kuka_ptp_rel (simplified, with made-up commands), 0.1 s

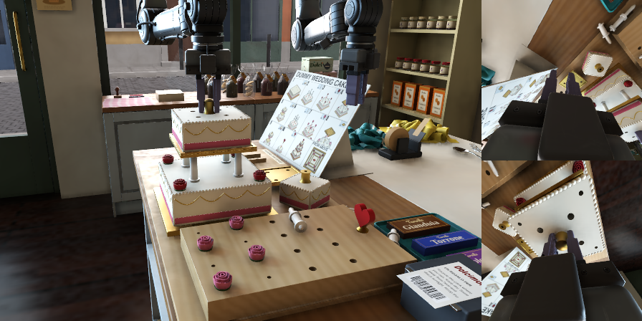R joints 17 -5 -22 84 5 -102 20, 499 -73 1009, 0 0 -100, -6 -100 0, 23. L joints 1 2 4 104 8 -105 29, 430 291 1006, 0 0 -100, 65 -76 0, 22. Torso joints 647. Base. Camera 1390 -99 1182, -94 10 -32, 11 99 0

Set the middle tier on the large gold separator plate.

R: PTP_REL {A1 -0.07, A2 0.01, A3 0.00, A4 -0.08, A5 0.01, A6 0.15, A7 0.00}
R: GRIP(36.6)
